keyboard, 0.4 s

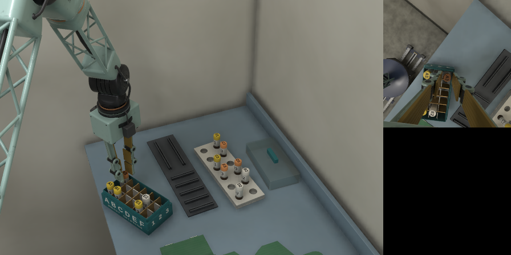R -238 1067 1110, 0 100 0, 65 0 76, 32. Base. Camera 1165, -2 63 78, 100 3 0

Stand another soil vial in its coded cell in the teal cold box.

> d44 r27 w29 e3
